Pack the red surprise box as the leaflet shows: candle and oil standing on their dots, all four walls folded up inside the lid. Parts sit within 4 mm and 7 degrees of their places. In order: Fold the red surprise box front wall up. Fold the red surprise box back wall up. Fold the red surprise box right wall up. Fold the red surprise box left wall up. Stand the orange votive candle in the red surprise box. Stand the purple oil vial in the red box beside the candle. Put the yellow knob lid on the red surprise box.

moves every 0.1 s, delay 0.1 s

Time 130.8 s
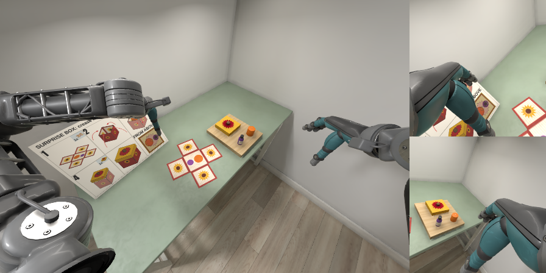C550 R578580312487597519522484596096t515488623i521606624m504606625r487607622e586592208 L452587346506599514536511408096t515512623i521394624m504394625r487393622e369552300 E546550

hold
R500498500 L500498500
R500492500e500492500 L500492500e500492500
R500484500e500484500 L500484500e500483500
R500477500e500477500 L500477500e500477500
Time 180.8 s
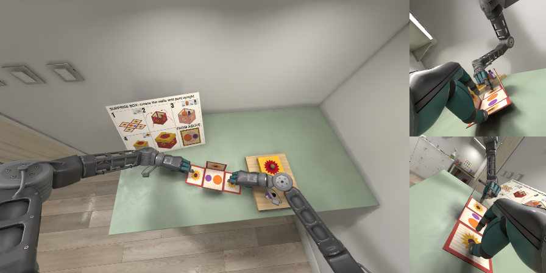C562 R535678280461592508410460518015t516527623i515570625m506543574r490540566e610631193 L480668293569571487430570513022t515480625i515430625m506457575r490459566e385588263 E500562

L518479496501500504500
L522480495501500504500t500492499
L526483493501501505500e507484510
L528488493501501505500
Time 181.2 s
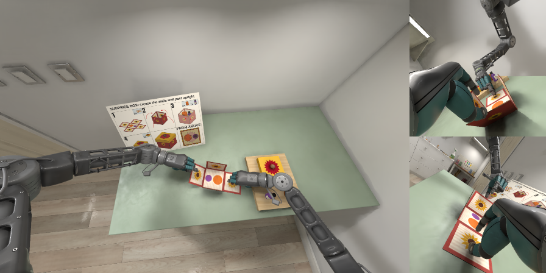C562 R535678280461592508410460518015t516527623i515570625m506543574r490540566e610631193 L486659292565575488426566514015t516474624i515430625m506457575r490459566e384582264 E500562

L526495493500500504500t499501501
L525500493t499504501
L527506493t500506501
L531510493t500505501
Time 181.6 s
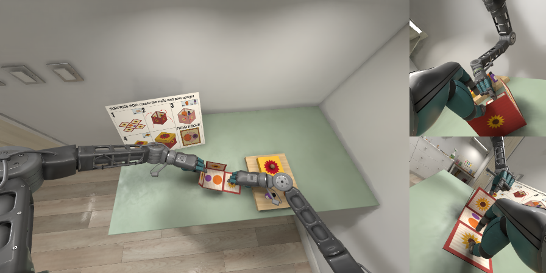C562 R535677280461592508410460518014t516527623i515570625m506543574r490540566e610631193 L496656290560579488422561515012t515471624i515430625m506457575r490459566e388579268 E500562

L532516493t501504501
L528521493
Rt494473501 L520526494
L510528497t500498500i500501500
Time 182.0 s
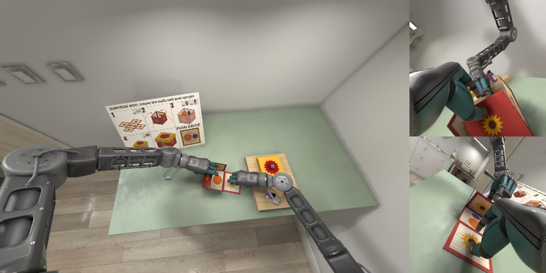C562 R535677280461592508410460518014t516528623i515570625m506543574r490540566e610631193 L509662288560579488423562515018t515476625i515430625m506457575r490459566e396586272 E500562

L498526500t501488497i501510498m500500498r500500499
Rt494472502 L489521501t502478493i503520494m500500497r500500497
L484516502t503467487i505531487m500500497
L483512501t503472487i504527487m500500497r500500497
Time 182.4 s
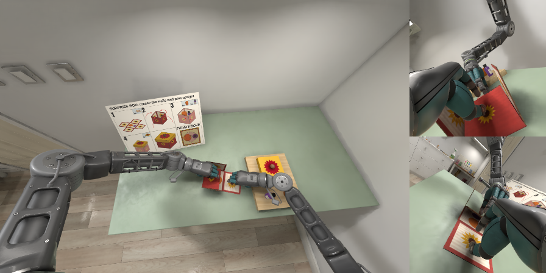C562 R535678280461592508410460518014t516528622i515570625m506543574r490540566e610631193 L510672287560579488423562514003t516466622i516439623m506457573r490459565e400593272 E500562

Rt494473502 L484508501t503476488i504522488m500500497r500500497
L485506499t502485493i503515493m500500497
L488505498t499510505i498490505m500500504r500500504
L490504498t499511505i499491505
